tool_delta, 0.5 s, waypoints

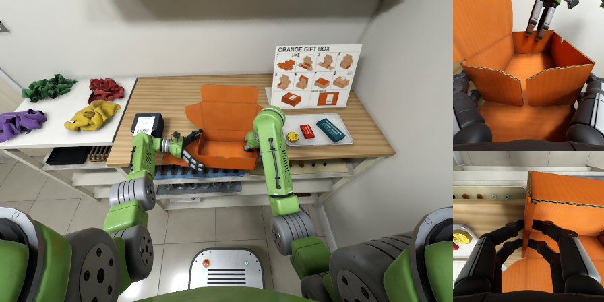R 118 616 437, -2 94 33, -100 0 -7, 7, tips 19 -12 146, 18 11 144, -18 3 143, -18 -17 145. L -95 653 447, 98 21 2, 2 0 -100, 126, tips 18 92 135, 18 -93 134, -18 -91 135, -18 91 135. Base. Head 0 56. Camera 1571, 0 83 56, 100 0 0

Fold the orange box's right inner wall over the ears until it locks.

R498500497501526504493t500510495i500497498m500487494r500508497 L500500500500500500500t500499500i500504502m500499500r500500500 B500500500
